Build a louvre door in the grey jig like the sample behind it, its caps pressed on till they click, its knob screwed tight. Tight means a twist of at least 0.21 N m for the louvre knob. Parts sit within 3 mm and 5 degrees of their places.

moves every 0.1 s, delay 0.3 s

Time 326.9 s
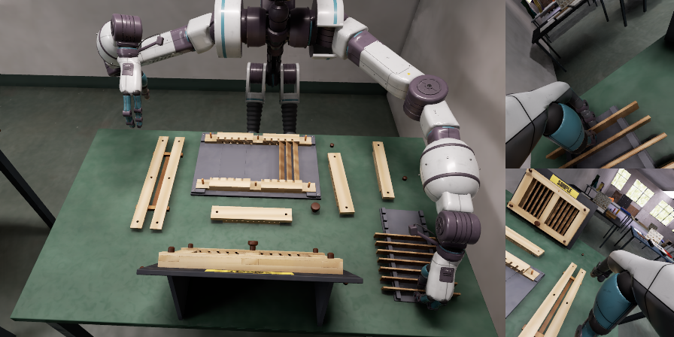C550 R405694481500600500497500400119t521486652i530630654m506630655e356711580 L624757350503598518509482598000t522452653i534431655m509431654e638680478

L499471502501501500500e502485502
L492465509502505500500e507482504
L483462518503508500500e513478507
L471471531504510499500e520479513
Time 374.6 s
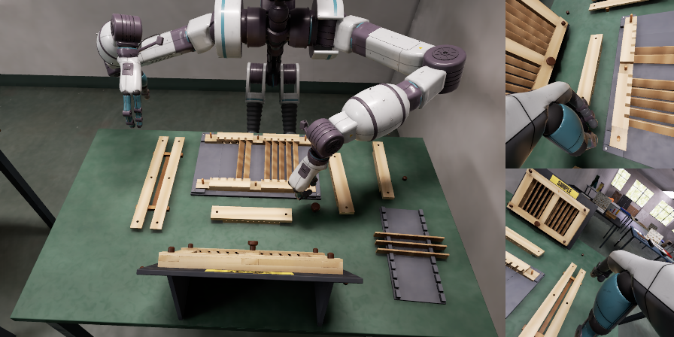C550 R405694481500600500497500400119t521486652i530630654m506630655e356711580 L550738431535588530567453557009t521457653i534428655m509427655e645657483

L559501462494481504500e526506523
L558500462493482503500e522504521
L558499462493483503500e518505517
L558500462493484502500e516507516
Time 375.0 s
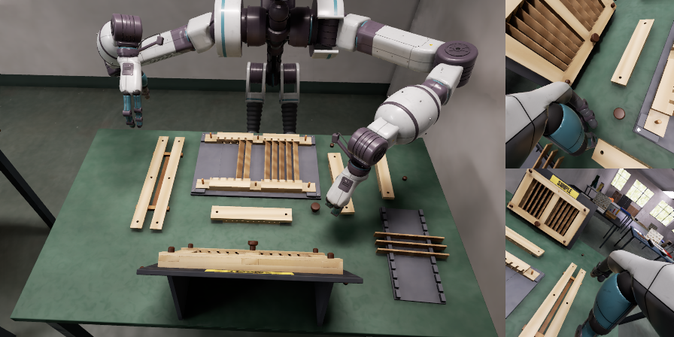C550 R406694481500600500497500400119t521486652i530630654m506630655e357711580 L574738416521593531552463577009t521457653i534428655m509427655e659660494

L557499462493484502500e512505512
L557501462494485501500e508505508
L557500462494486500500e504503504
L554504463495488500500
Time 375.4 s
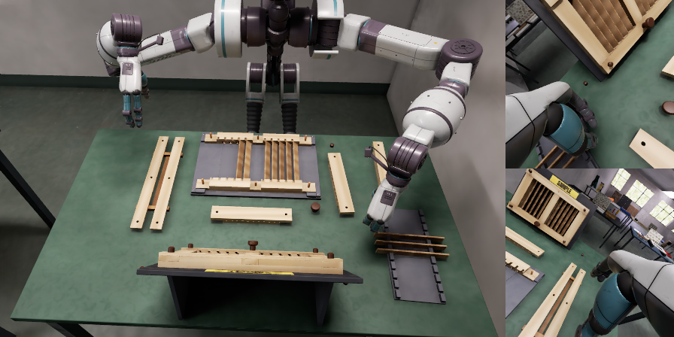C550 R405693481500600500497500400119t521486652i530630654m506630655e356711580 L597737401510596526533472590009t521457653i534428655m509427655e666662502

L548511468495490500500
L533520477496493500500
L518527487497495499500
L505530494498497499500e498507498
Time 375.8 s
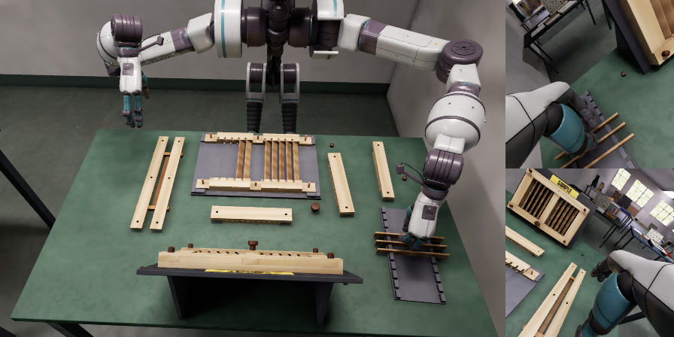C550 R405694481500600500497500400119t521486652i530630654m506630655e356711580 L620738386504598522515478596009t521457653i534428655m509427655e668664504

L500527498
L498517500
hold
hold
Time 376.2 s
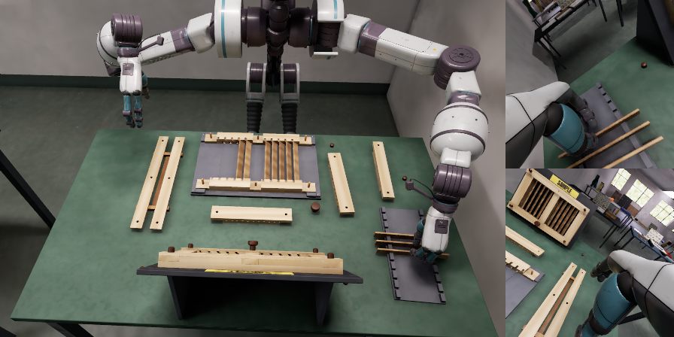C550 R406694481500600500497500400119t521486652i530630654m506630655e356711580 L627749381503598519509481598009t521457653i534428655m509427655e668669503

hold
hold
L500507500
L500514500501500499500
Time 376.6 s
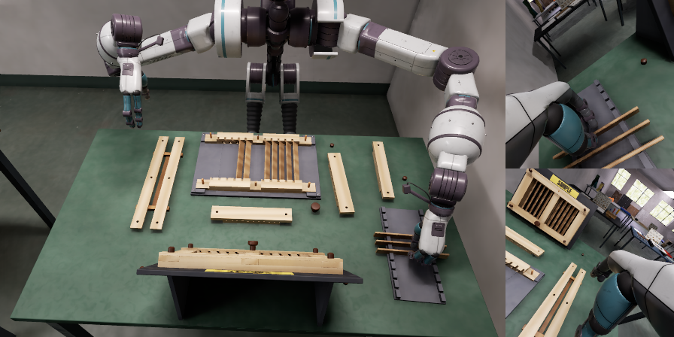C550 R406694481500600500497500400119t521486652i530630654m506630655e356711580 L627752381503598518509482598009t521457653i534428655m509427655e667670502

L500518500502500499500
L500515500
L500509500501499500500
hold
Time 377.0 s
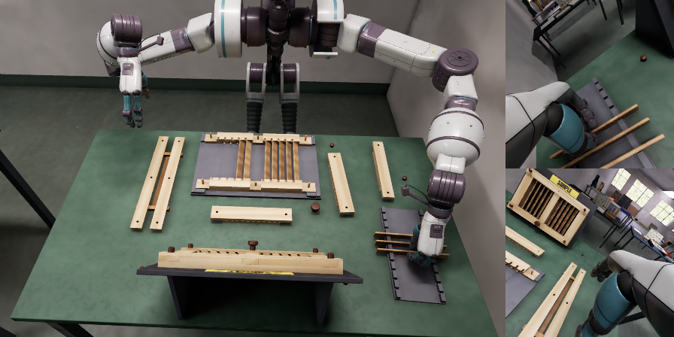C550 R405694481500600500497500400119t521486652i530630654m506630655e356711580 L627755382504598519509481598009t521457653i534428655m509427655e667671502

L500502501
Li500499500
hold
L500501500i500499500
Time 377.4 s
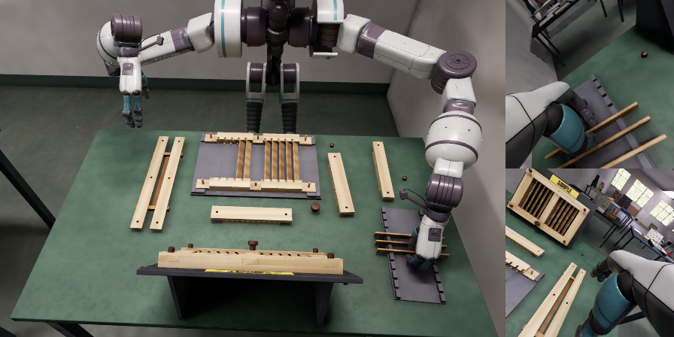C550 R405694481500600500497500400119t521486652i530630654m506630655e356711580 L627758381503598520508480598009t521457653i534428654m509427655e666672501

L500499500
Li500498501
hold
Li500500501
Li501500500
hold
L500500500t500499500i500503499m500502499
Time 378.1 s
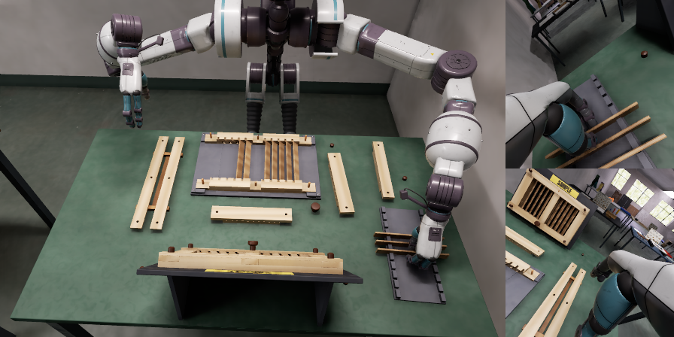C550 R405694481500600500497500400119t521486652i530630654m506630655e356711580 L627757382503598520508479598009t521457653i533427655m509427655e666672501

Lt500496501i500506500m500506500
Lt500496500
Lt500495500i500505500m500505500
Lt501495498i499502499m500501498
Lt501488496i498505498m500504497
Lt502482494i498507497m499507496
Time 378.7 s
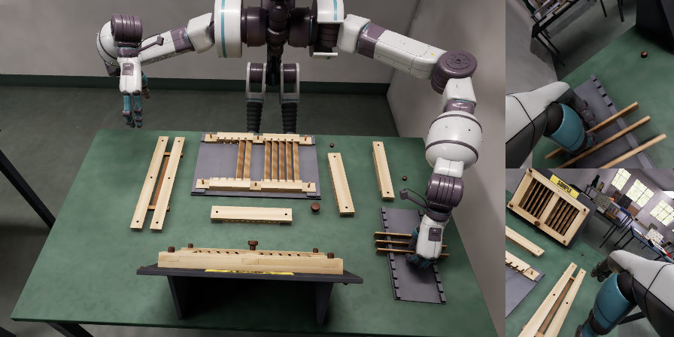C550 R405694481500600500497500400119t521486652i530630654m506630655e356711580 L627757382503598520508479598004t521455654i534431655m509431655e666672501

Lt502483494i498509496m499508496
Lt502483494i498510496m499509496
hold
hold
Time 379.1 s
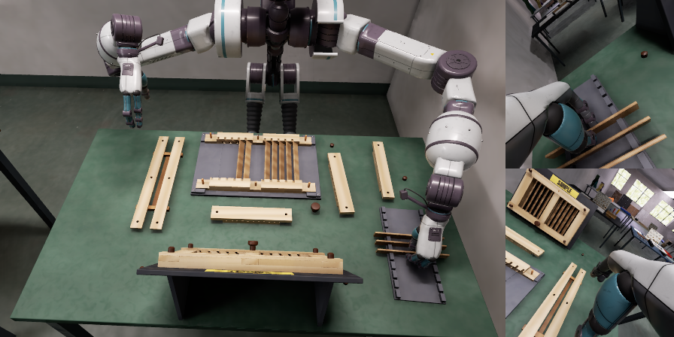C550 R405694481500600500497500400119t521486652i530630654m506630655e356711580 L627758381503598520508479598001t521453653i534432655m509431654e666672501

L500491500
L500482500
L500474500500501500500e502489503
L498471502501502500500e501487502
L491464506502504500500e501486502
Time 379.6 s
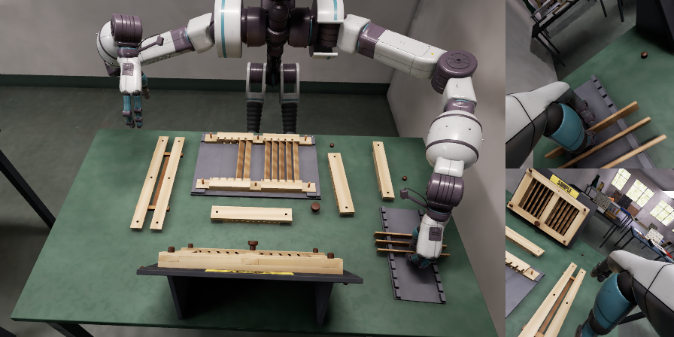C550 R405694481500600500497500400119t521486652i530630654m506630655e356711580 L627756381504598520508479598000t521452653i534432655m509431654e666672501

L480460512503507500500e501483503
L464471522504510499500e500486502
L451485531505511499500e499490499
L443497536506512499500e496493498
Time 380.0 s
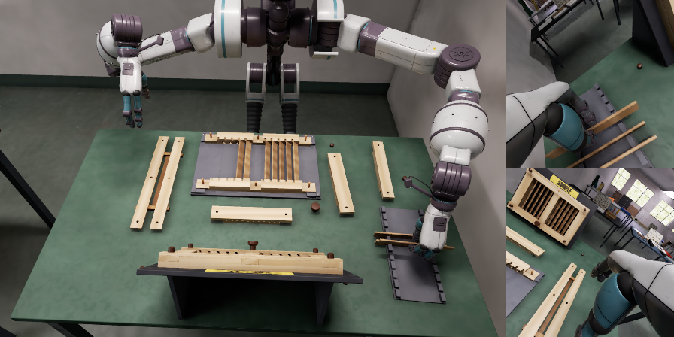C550 R406694481500600500497500400119t521486652i530630654m506630655e356711580 L624743383504598521512478597000t521452653i534432655m509431654e667667502

L442499536506513499500e494495494
L442500536506515498500e490496490
L441499536506516498500e487495487
L441500537507516498500e483493484
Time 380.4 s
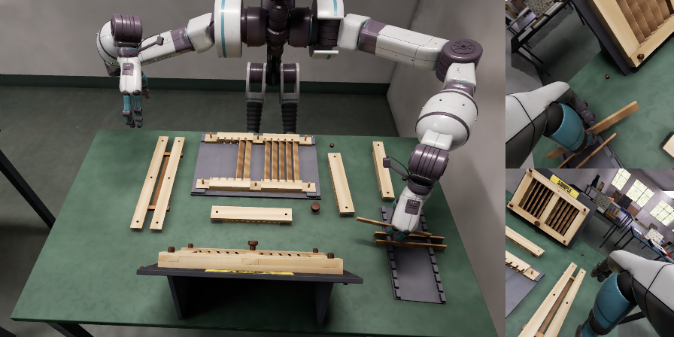C550 R405694481500600500497500400119t521486652i530630654m506630655e356711580 L605737395510596526526472592000t521452653i534432655m509431654e667662503

L441499536507517498500e480491482
L441501537507518497500
L440499536506518496500
L440500537506518496500e470494476
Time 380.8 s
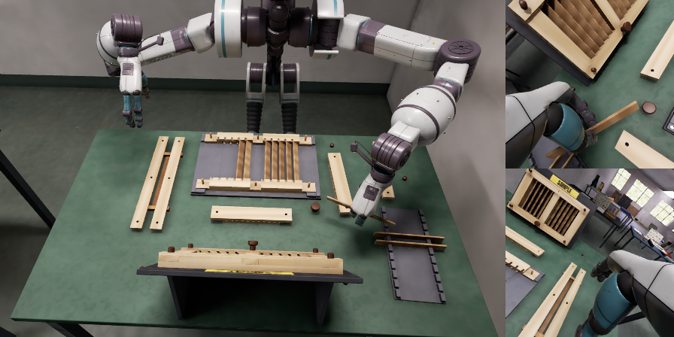C550 R406694481500600500497500400119t521486652i530630654m506630655e356711580 L582736410519593530544464582000t521452653i534432655m509431654e662660498

L440499537506518495500e466491475
L441499538506518495500e461490474
L440499538506518495500e457493473
L441500538505518495500e452493473
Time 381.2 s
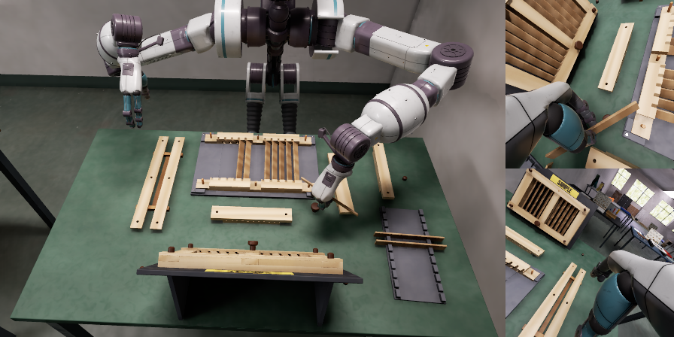C550 R406694481500600500497500400119t521486652i530630654m506630655e356711580 L559736424532590531561456565000t521452653i534432655m509431654e652658489

L441499538505518494500e449493474
L441499538504518494500e446492476
L441500539503517494500e441495477
L442499538503517494500e439495480
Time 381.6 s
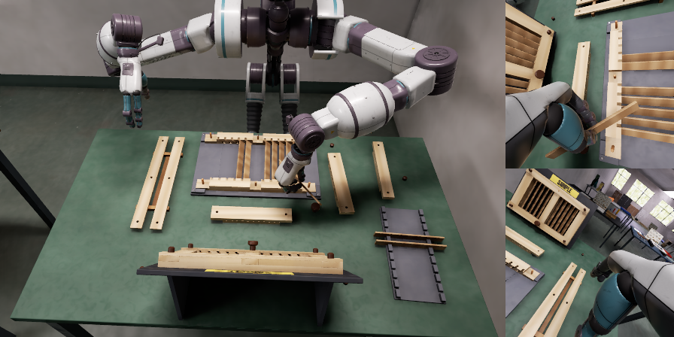C550 R405694481500600500496500400119t521486652i530630654m506630655e356711580 L535735439546584527571446545000t521452653i534432655m509431654e636654478

L442499538502516495500e437496483
L443501539502515495500e434497486
L442498539502514495500e433496490
L442498539501514495500e431495494
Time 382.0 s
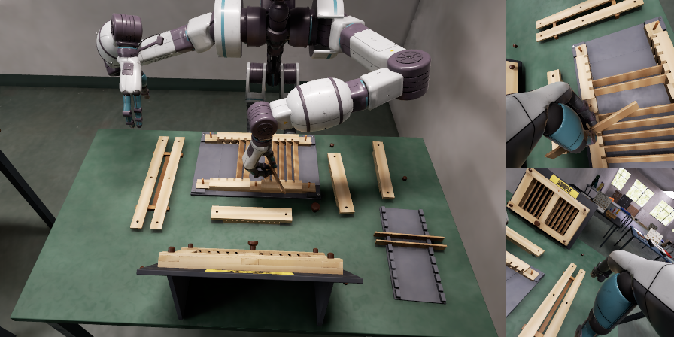C550 R405694481500600500496500400119t521486652i530630654m506630655e356711580 L512734453559578518575438524000t521452653i534432655m509431654e612651468

L443501539501513495500e432500497
L445501538500511496500e434500501
L451508535500509497500e438503504
L467519526500507498500e457515502
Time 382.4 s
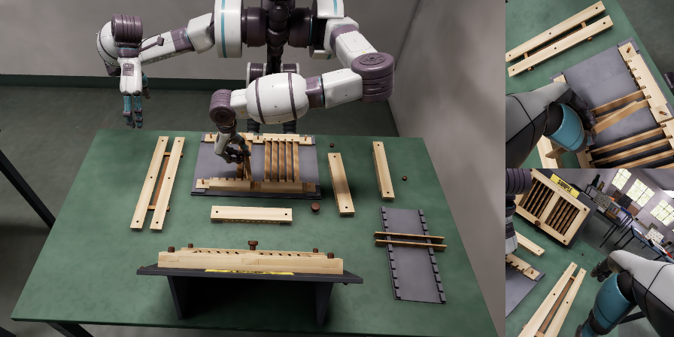C550 R406694481500600501497501400119t521486652i530630654m506630655e356711580 L489734468568573506573432508000t521452653i534432655m509431654e585650463

Re500501499 L484525514500505499500e480534497
L500529505e498547493
L506526500e506542494
L506517500e505526497
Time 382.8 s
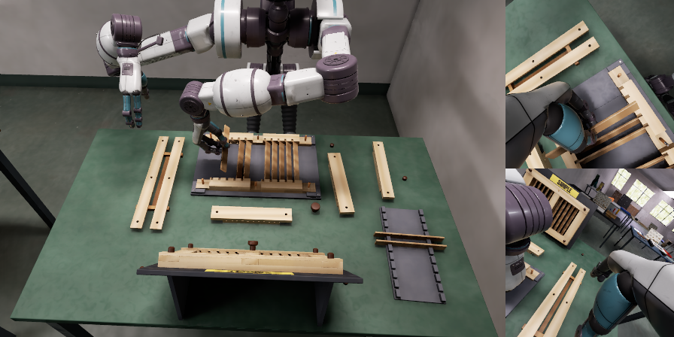C550 R405694481500600500496500400119t521486652i530630654m506630655e356711580 L472739480571570498570428499000t521452653i534432655m509431654e561651464

Le502511499
hold
L499500500
L500500499
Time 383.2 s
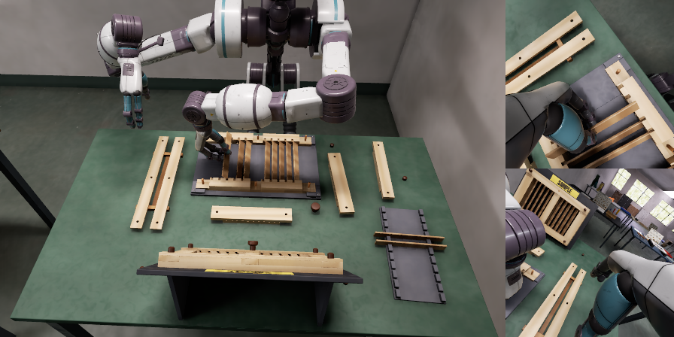C550 R406694481500600500497500400119t521486652i530630654m506630655e356711580 L473747480571570497570429498000t521452653i534432655m509431654e562667462

hold
hold
L501500500
hold
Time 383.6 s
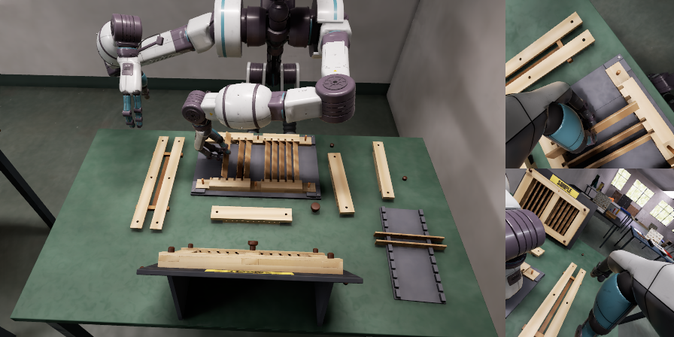C550 R405694481500600500497500400119t521486652i530630654m506630655e356711580 L473747481571570497570429498000t521452653i534432655m509431654e562667462

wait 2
L500502500497501500500
L499505501495502501500
L500506501495502501500
L501505501497501501500
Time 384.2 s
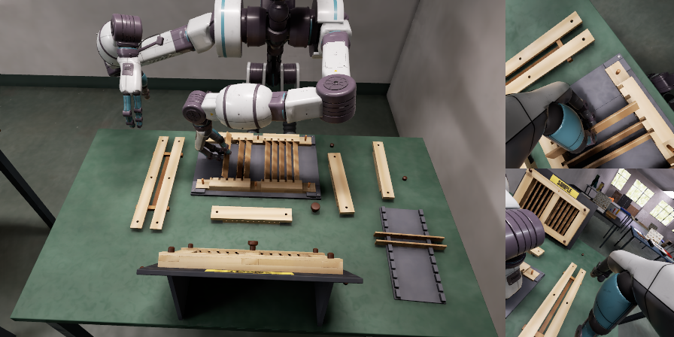C550 R405694481500600500497500400119t521486652i530630654m506630655e356711580 L473747480571570497570429498000t521452653i534432655m509431654e562667462

L501504500t502485495m499510496
L500504500
L500504501499500500500
L501503502
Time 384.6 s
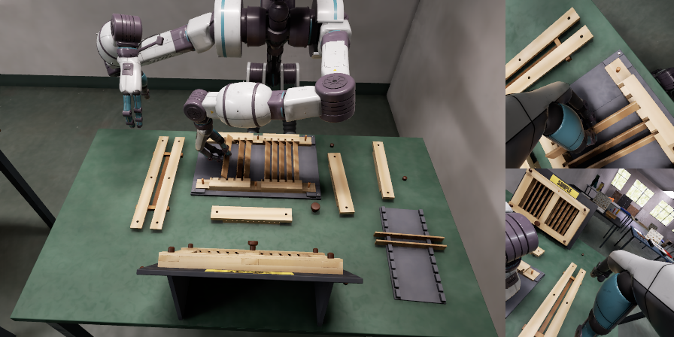C550 R405694481500600500497500400119t521486652i530630654m506630655e356711580 L473749481570571491571429501000t521452653i534432655m509431654e561667462

L502501503499501500500
L502501503
L502501502501500500500
L501502500502500500500
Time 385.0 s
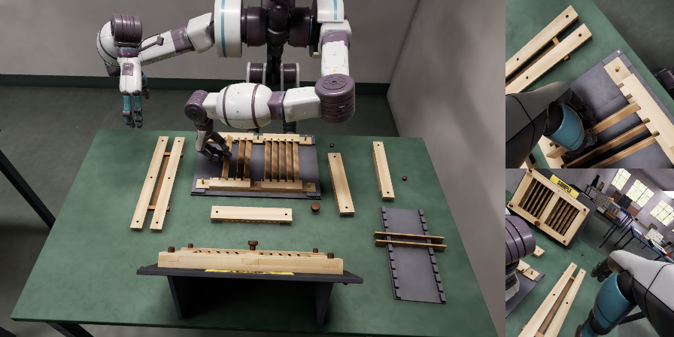C550 R405694481500600500497500400119t521486652i530630654m506630655e356711580 L473751481570570491571429501000t521453653i534432655m509432655e561667462

L500502500503500500500
L499502500
L500502499502500500500
L502503499
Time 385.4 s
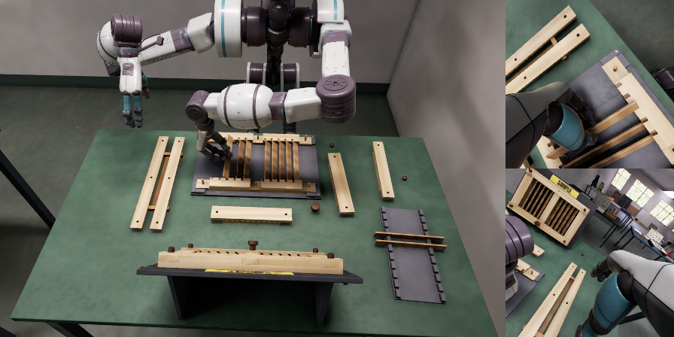C550 R405694481500600500497500400119t521486652i530630654m506630655e356711580 L474751481570571491571430500000t521453653i534432655m509432655e562668462

L504504498501499500500
L505505498501498500500
L504503499
hold
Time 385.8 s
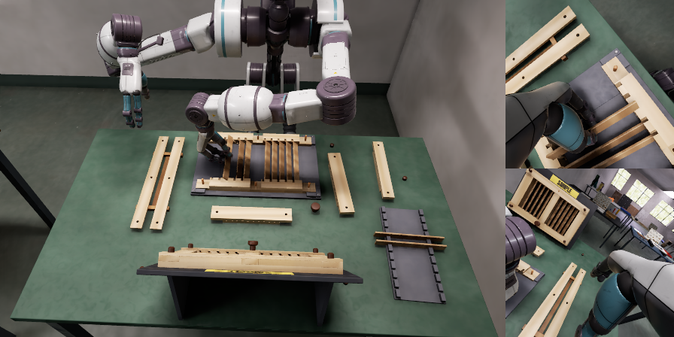C550 R405694481500600500497500400119t521486652i530630654m506630655e356711580 L474752481570571493571430498000t521453653i534432655m509432655e563669461

hold
hold
hold
hold
L499500500
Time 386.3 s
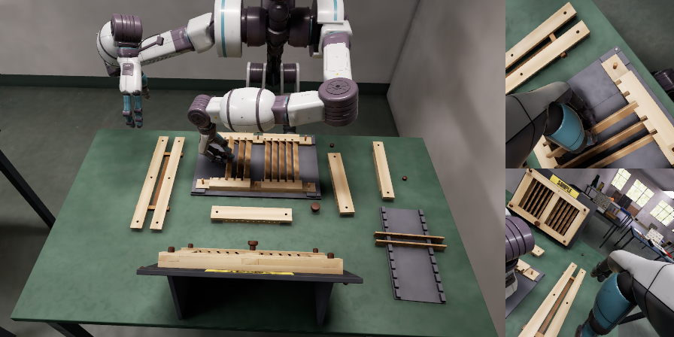C550 R405694481500600500497500400119t521486652i530630654m506630655e356711580 L475753481570571495571430499000t521453653i534432655m509432655e564670461

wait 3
Lt501492498i499504499m500505498
Lt500499500i500501500m500501500
Lt500501500i500499500m500499500
hold
Lt500500499i500499499m500499499
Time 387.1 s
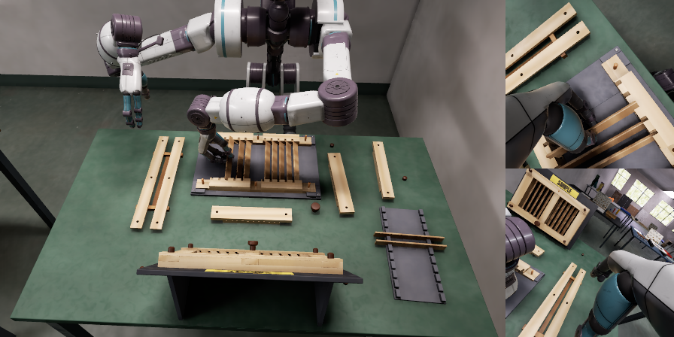C550 R405694481500600500497500400119t521486652i530630654m506630655e356711580 L475753481570571495571430499001t521453653i534432655m509432655e564670461

Lt500501500i500499500m500499500
Lt500502500i500497500m500497500
Lt500503500
Lt500502500
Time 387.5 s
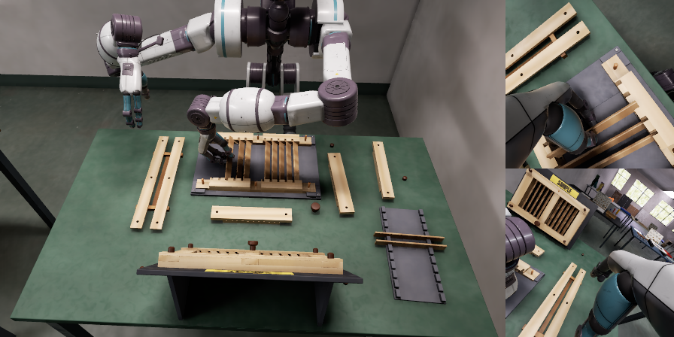C550 R405694481500600500497500400119t521486652i530630654m506630655e356711580 L475753481570571495571430499004t521455653i534431654m509430655e564670461

Lt501500500
L496496500
L489488501
L484478501500499500500m500500499e490505501
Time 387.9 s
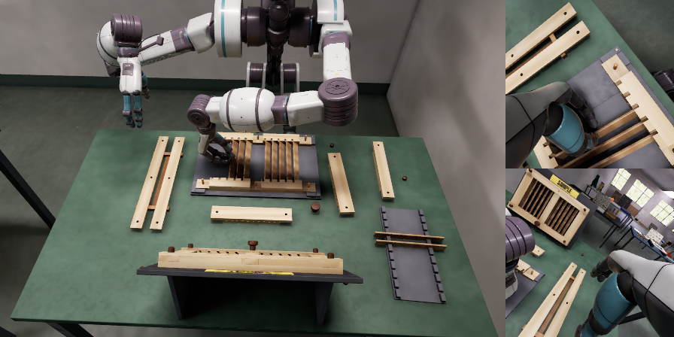C550 R405694481500600500497500400119t521486652i530630654m506630655e356711580 L475753481570571495571430499010t521457653i534428655m509427655e564670461

L485469501500498501500e492503501
L502469492500495502500e512499498
L527473478500492503500e539490496
L550485467500489504500e561493496
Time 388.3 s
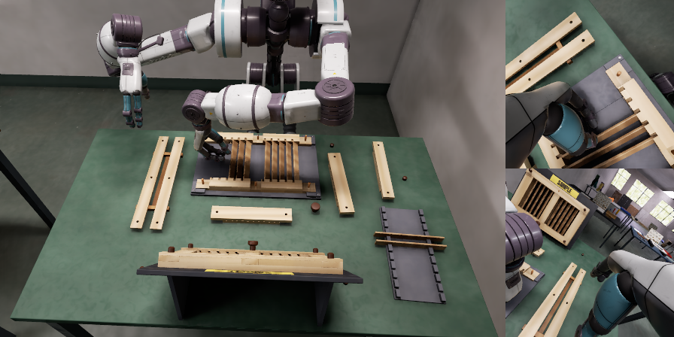C550 R405694481500600500497500400119t521486652i530630654m506630655e356711580 L471747481570571495571430499009t522457653i534428655m509427655e561670461

L560492462500488505500
L562498462500487505500
L561501462500485505500
L560499462499484505500e572503512
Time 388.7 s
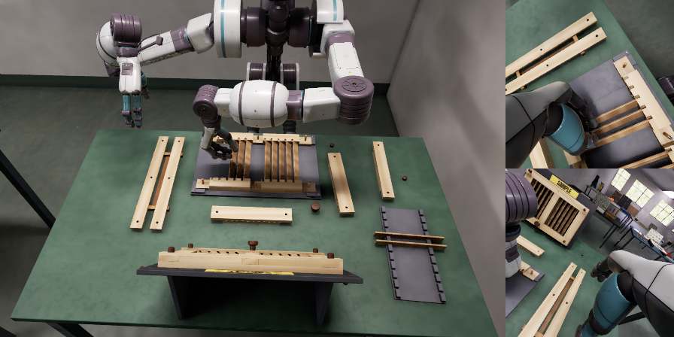C550 R405694481500600500497500400119t521486652i530630654m506630655e356711580 L482738473567575503574433508009t522457653i534428655m509427654e574668461

L560499462498483506500e572499517
L561499463498483506500e570501521
L562499463497483506500e565504524
L562500463497482506500e562505527
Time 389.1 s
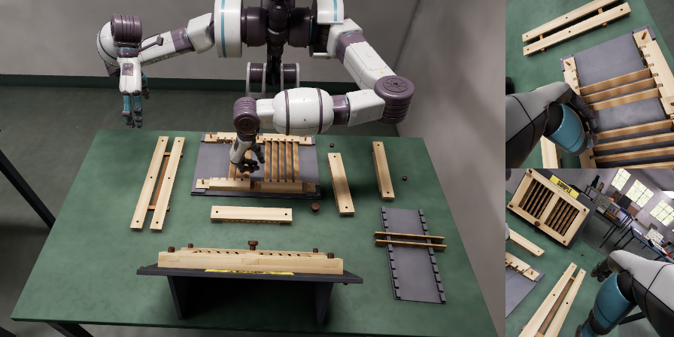C550 R405694481500600500497500400119t521486652i530630654m506630655e357712580 L507738459558580515576440524009t522457653i534428655m509427654e605670464

L561499462496481506500e559504530
L562500463496481506500e554505531
L562499464495481506500e549504532
L562500464495481506500e546504533
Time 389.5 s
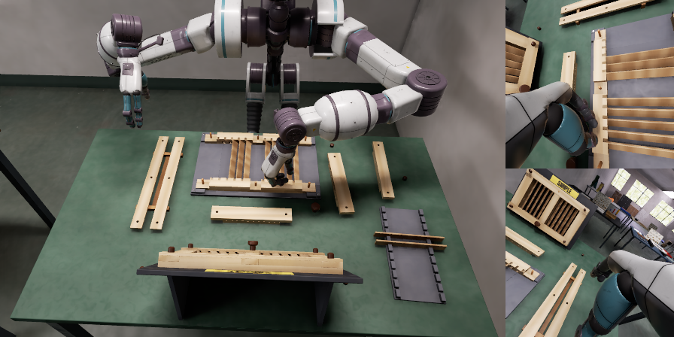C550 R406694481500600500497500400119t521486652i530630654m506630655e357712580 L532738444545585525572448546009t522457653i534428655m509427654e632671474

L561498463494481505500e540502532
L562501464494481505500e537504532
L561500464494482504500e531503529
L562500465494482504500e528503528
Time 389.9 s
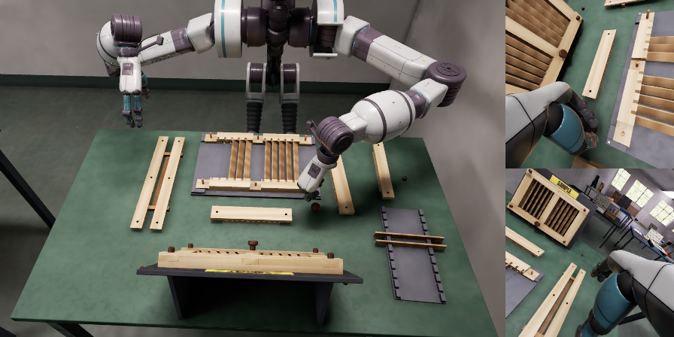C550 R405694481500600500497500400119t521486652i530630654m506630655e356711580 L556738430530591530561458567009t522457653i534428655m509427654e652673488

L561499465493483503500e524503526
L561500465493483503500e521503524
L560499465493484502500e516502519
L560501465494485502500e513503516
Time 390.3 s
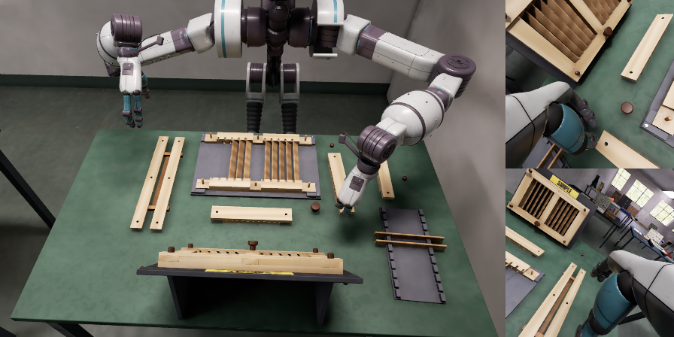C550 R405694481500600500497500400119t521486652i530630654m506630655e356711580 L580738416517594529544467584009t522457653i534428655m509427654e665674500

L559501465494486501500e509503511
L559503466495487501500e507503509
L555507468495489500500e504503505
L544514473495491500500
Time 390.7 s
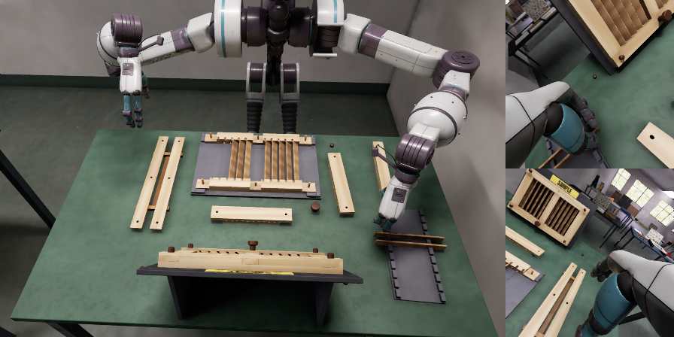C550 R405694481500600500497500400119t521486652i530630654m506630655e357711580 L605738402507597523525476594009t522457653i534428655m509427654e672675508

L527524483496494500500
L512530492498496500500
L504531497
L500523499
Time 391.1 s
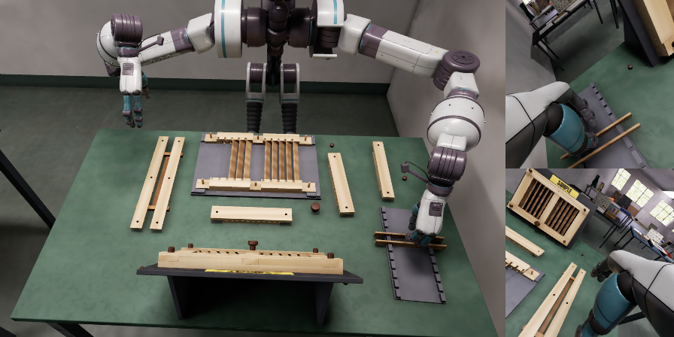C550 R406694481500600500497500400119t521486652i530630654m506630655e356711579 L625742390503598519511481598009t522457653i534428655m509427654e674677510

L499512500499500499500
hold
hold
L500509501502500500500
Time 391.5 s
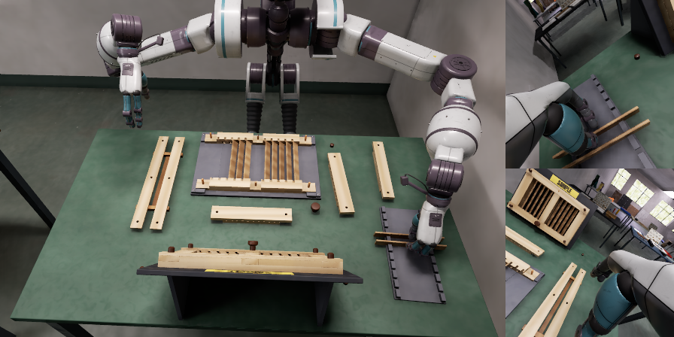C550 R405694481500600500497500400119t521486652i530630654m506630655e356711580 L627753389503598518508482598009t522457653i534428655m509427654e674682510

L501517500503500500500
L500516500
L500506500501501500500
Le500496500
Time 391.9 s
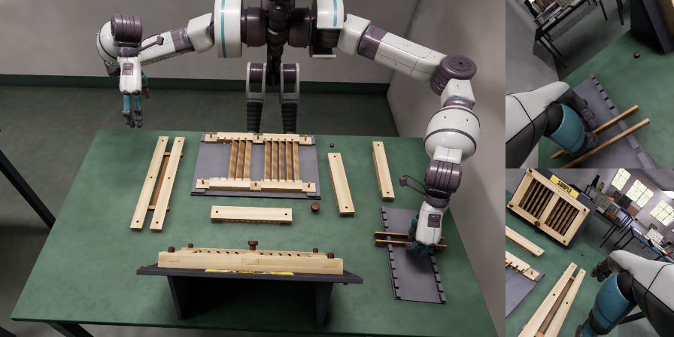C550 R405694481500600500497500400119t521486652i530630654m506630655e356711579 L627754389503598519508481598009t522457653i534428655m509427654e673682510

L500498500500500500500
hold
hold
hold
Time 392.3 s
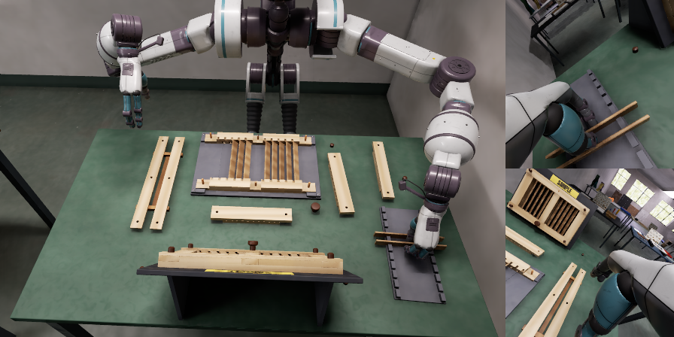C550 R405694481500600500497500400119t521486652i530630654m506630655e356711579 L627757390503598520509480597009t522457653i534428655m509427654e673683509

hold
L500501501
hold
L500501500
hold
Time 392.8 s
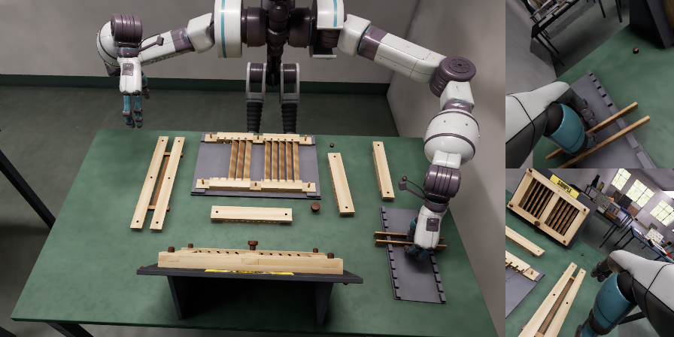C550 R405694481500600500497500400119t521486652i530630654m506630655e356711580 L627757389503598520509480598009t522457653i534428655m509427654e672682509

hold
hold
Lt500496500i500504500m500503500
Lt500495500i500505500m500504500
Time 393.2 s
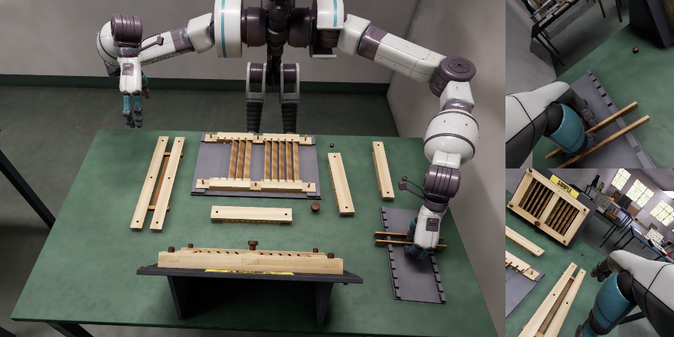C550 R405694481500600500497500400119t521486652i530630654m506630655e356711580 L627757389503598520509480598009t522457653i534428655m509427654e673683509

Lt500495500i500506500m500504500
Lt499500500i499501500m500505500
Lt500493498i499504499m500502499
Lt501486495i498507497m499504497
Lt502480493i498509496m499506496
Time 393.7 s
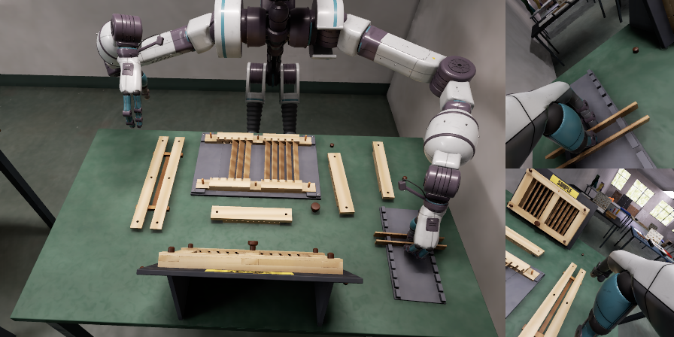C550 R405694481500600500497500400119t521486652i530630654m506630655e356711580 L627757389503598520509480598004t522454654i534431655m509430655e673683509

Lt502482493
Lt502483494i498510496m499508496
hold
hold
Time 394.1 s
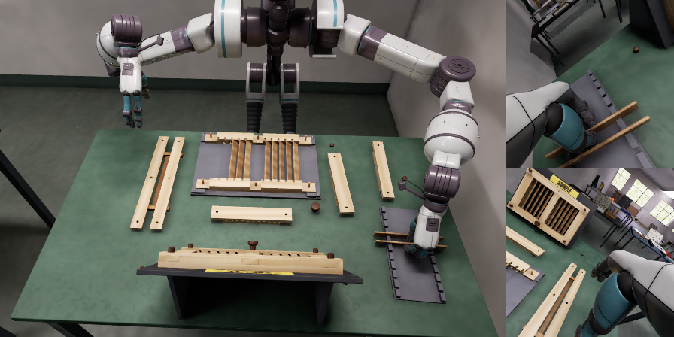C550 R405694481500600500497500400119t521486652i530630654m506630655e356711580 L627757389503598520509480598001t521452653i534431655m509431654e672683509

L500499500
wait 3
L500491500
L500482500
L500474500500501500500
L498471502501502500500
